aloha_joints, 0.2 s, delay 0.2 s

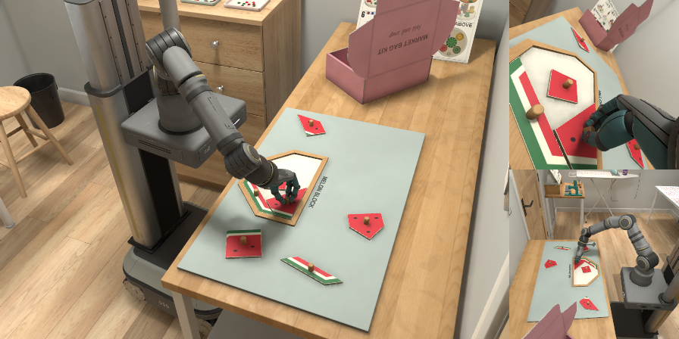R joints 52 43 26 89 28 57 -120, 490 -143 32, 11 2 -99, 36 93 6, 7, tips 13 30 104, 18 49 105, 4 49 106. Torso joints 466. Base. Camera 916 -922 884, -42 64 -65, 86 51 -5
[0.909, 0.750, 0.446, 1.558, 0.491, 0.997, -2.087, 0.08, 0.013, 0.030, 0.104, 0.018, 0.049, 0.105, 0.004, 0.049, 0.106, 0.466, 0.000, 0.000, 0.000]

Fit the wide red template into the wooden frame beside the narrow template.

[0.905, 0.762, 0.443, 1.546, 0.487, 0.998, -2.087, 0.17, 0.013, 0.026, 0.104, 0.018, 0.053, 0.105, 0.004, 0.053, 0.106, 0.466, 0.000, 0.000, 0.000]
